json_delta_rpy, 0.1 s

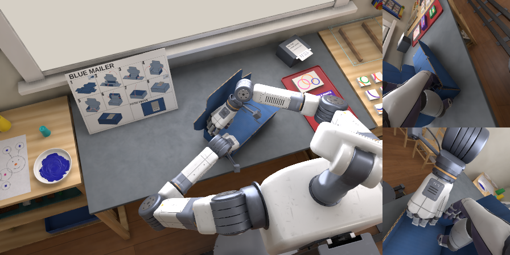R 482 100 98, 2 -1 -100, -39 92 -2, 41, tips 15 21 125, 21 72 125, 3 81 127, -12 74 122, -28 76 109. L 408 103 29, 12 23 -96, -41 90 16, 3, tips 18 -40 122, 22 -60 124, 4 -58 123, -12 -57 119, -27 -60 108. Base. Camera -97 369 1349, 44 -11 -89, -24 -97 0

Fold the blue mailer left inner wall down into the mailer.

{"right": {"grip": 0.40}, "left": {"grip": 0.00}}
